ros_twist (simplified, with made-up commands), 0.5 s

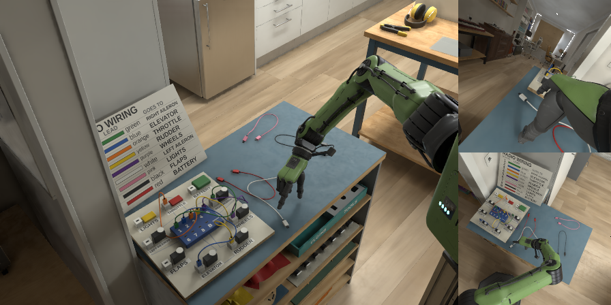R 246 -464 919, 15 27 -95, 83 48 27, 61, tips 18 -2 126, 16 106 124, 7 43 73, -10 39 65. Base. Camera 638 396 1941, -17 -73 -66, -96 26 -4

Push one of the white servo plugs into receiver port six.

twist: {linear: {x: 0.026, y: 0.030, z: -0.005}, angular: {x: -0.01, y: 0.22, z: -0.14}}
gripper: {position: 0.049}
thumb: {thumb_x: -0.001, thumb_y: 0.019, thumb_z: -0.004}
index: {index_x: 0.000, index_y: -0.028, index_z: 0.003}
middle: {middle_x: 0.000, middle_y: 0.000, middle_z: 0.000}
ring: {ring_x: 0.000, ring_y: 0.000, ring_z: 0.000}
cmd_vel: {linear: {x: 0.000, y: 0.000}, angular: {z: 0.000}}
